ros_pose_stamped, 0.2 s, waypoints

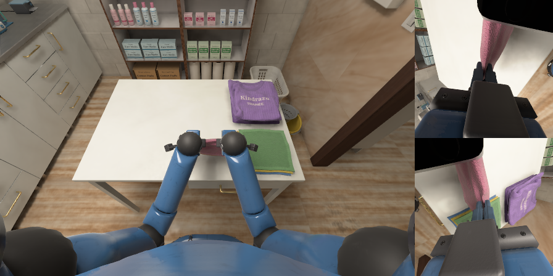R 518 -81 955, 56 0 -83, 83 -1 56, 7. L 518 51 955, 57 -1 -82, -82 0 -57, 10. Base. Head 0 55. Camera 103 0 1582, 57 0 -82, 0 -100 0
right_pose: {position: {x: 0.5182, y: -0.0810, z: 0.9550}, orientation: {x: 0.678, y: 0.673, z: 0.209, w: 0.209}}
right_gripper: {position: 0.0066}
left_pose: {position: {x: 0.5183, y: 0.0507, z: 0.9547}, orientation: {x: -0.674, y: 0.676, z: -0.212, w: 0.208}}
left_gripper: {position: 0.0097}
base: {forward: 0.0000, left: 0.0000, turn_left: 0.000}
head: {pan: -0.002, tilt: 0.960}

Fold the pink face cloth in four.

right_pose: {position: {x: 0.5462, y: -0.0654, z: 0.9517}, orientation: {x: 0.673, y: 0.676, z: 0.210, w: 0.214}}
right_gripper: {position: 0.0062}
left_pose: {position: {x: 0.5459, y: 0.0661, z: 0.9515}, orientation: {x: -0.672, y: 0.677, z: -0.212, w: 0.212}}
left_gripper: {position: 0.0053}
base: {forward: -0.0001, left: 0.0000, turn_left: 0.000}
